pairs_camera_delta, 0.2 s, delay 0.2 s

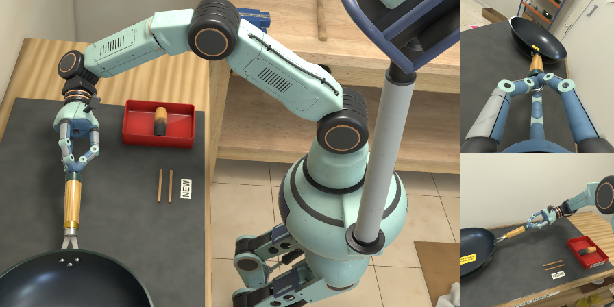R -331 29 1261, 8 88 -47, -99 0 -16, 0, tips 0 -5 144, 8 1 146, -10 5 147. Base. Camera 1102, 13 -69 -72

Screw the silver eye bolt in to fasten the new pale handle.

position x=-2 y=+1 z=-1 rotation rx=+3.8 ry=+46.1 rz=-24.9 grip=+19 thumb thumb_x=+0 thumb_y=+16 thumb_z=-10 index index_x=-26 index_y=-12 index_z=-21 middle middle_x=+27 middle_y=-15 middle_z=-22 | base forward=+0 left=+0 turn_left=+0.0
